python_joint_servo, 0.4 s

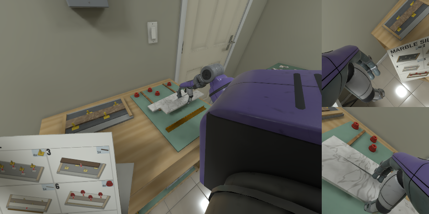R joints 15 46 45 109 53 -84 -3, 390 -531 75, 1 0 -100, 98 -22 1, 52, tips 15 12 124, 24 79 125, 6 79 125, -10 42 57. L joints 147 30 -75 39 87 -115 -17, 559 292 423, -37 21 -91, -79 44 42, 30, tips 15 -24 125, 23 -69 125, 6 -69 125, -10 -40 66. Torso joints 392. Base. Head -49 41. Camera 155 -63 459, 50 -56 -66, -75 -66 0
right.servo_j([0.261, 0.800, 0.792, 1.905, 0.932, -1.465, -0.049])
right.gripper.move(0.052)
right.move_thumb(0.015, 0.012, 0.124)
right.move_index(0.024, 0.079, 0.125)
right.move_middle(0.006, 0.079, 0.125)
right.move_ring(-0.010, 0.042, 0.057)
left.servo_j([2.569, 0.517, -1.313, 0.672, 1.525, -2.016, -0.299])
left.gripper.move(0.030)
left.move_thumb(0.015, -0.024, 0.125)
left.move_index(0.023, -0.069, 0.125)
left.move_middle(0.006, -0.069, 0.125)
left.move_ring(-0.010, -0.040, 0.066)
torso.move(0.392)
base.move(0.000, 0.000, 0.000)
head.move(-0.847, 0.721)

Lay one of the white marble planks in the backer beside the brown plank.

right.servo_j([0.324, 0.805, 0.667, 1.983, 0.862, -1.486, 0.089])
right.gripper.move(0.037)
right.move_thumb(0.018, 0.047, 0.116)
right.move_index(0.022, 0.061, 0.122)
right.move_middle(0.005, 0.064, 0.122)
right.move_ring(-0.010, 0.042, 0.056)
left.servo_j([2.567, 0.520, -1.313, 0.674, 1.525, -2.015, -0.299])
left.move_middle(0.006, -0.069, 0.126)
head.move(-0.845, 0.721)
